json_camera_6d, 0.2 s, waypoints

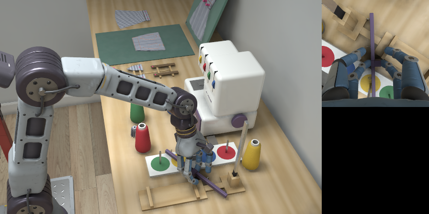R 112 203 1141, 24 86 46, -70 48 -53, 42, tips 18 -29 147, 18 29 147, -18 17 149, -18 -17 150. Camera 944, -1 -75 -66
{"arm": {"position": [0.112, 0.203, 1.141], "rotation": [0.676, 0.192, -0.712, -0.697, 0.480, -0.532], "gripper": 0.042, "thumb": [0.018, -0.029, 0.147], "index": [0.018, 0.029, 0.147], "middle": [-0.018, 0.017, 0.149], "ring": [-0.018, -0.017, 0.150]}}

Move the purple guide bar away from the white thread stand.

{"arm": {"position": [0.112, 0.188, 1.128], "rotation": [0.682, 0.182, -0.708, -0.689, 0.484, -0.540], "gripper": 0.042, "thumb": [0.018, -0.029, 0.147], "index": [0.018, 0.029, 0.147], "middle": [-0.018, 0.000, 0.144], "ring": [-0.018, 0.000, 0.144]}}
